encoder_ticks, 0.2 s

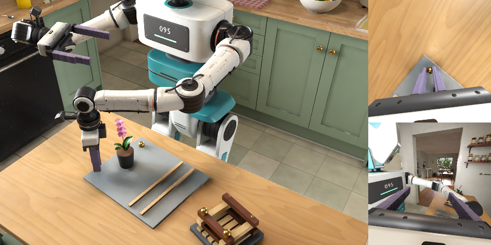R joints 63 37 -37 89 -36 82 -48, 412 -54 382, -37 93 -7, 93 36 -13, 128. L joints 82 7 -83 60 -100 90 8, 558 34 44, 1 0 -100, -70 -72 -1, 19. Torso joints 398. Base. Camera 1130 837 952, -62 -48 -61, -61 80 -1
2770,2473,1632,3060,1638,2983,1504,128,2980,2132,1100,2736,909,3076,2143,19,398,0,0,2048

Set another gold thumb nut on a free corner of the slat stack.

2770,2473,1632,3061,1637,2982,1505,128,3010,2205,1124,2830,909,3091,2277,0,398,0,0,2048
